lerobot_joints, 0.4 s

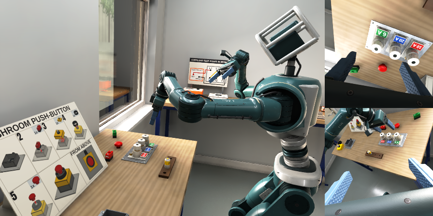R joints 69 45 -23 135 -86 84 45, 350 -88 357, 39 73 -56, 71 -63 -32, 110. L joints 87 37 -77 89 -105 89 -110, 568 173 165, 30 -3 -95, -30 95 -13, 85. Torso joints 389. Base. Camera 49 1149 506, 43 -87 -25, -89 -45 6
{"right_j1.pos": 69.0, "right_j2.pos": 45.4, "right_j3.pos": -23.2, "right_j4.pos": 135.2, "right_j5.pos": -85.6, "right_j6.pos": 84.5, "right_j7.pos": 44.7, "right_grip.pos": 100, "left_j1.pos": 87.3, "left_j2.pos": 36.9, "left_j3.pos": -77.2, "left_j4.pos": 89.4, "left_j5.pos": -104.7, "left_j6.pos": 88.8, "left_j7.pos": -110.4, "left_grip.pos": 77, "t1.pos": 389.2, "forward.pos": 0.0, "left.pos": 0.0, "turn_left.pos": 0.0}

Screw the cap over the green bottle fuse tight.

{"right_j1.pos": 69.1, "right_j2.pos": 45.3, "right_j3.pos": -23.3, "right_j4.pos": 135.2, "right_j5.pos": -85.7, "right_j6.pos": 84.5, "right_j7.pos": 44.8, "right_grip.pos": 100, "left_j1.pos": 87.4, "left_j2.pos": 38.4, "left_j3.pos": -76.7, "left_j4.pos": 92.7, "left_j5.pos": -105.5, "left_j6.pos": 88.5, "left_j7.pos": -106.7, "left_grip.pos": 77, "t1.pos": 389.2, "forward.pos": -0.2, "left.pos": 0.0, "turn_left.pos": 0.0}
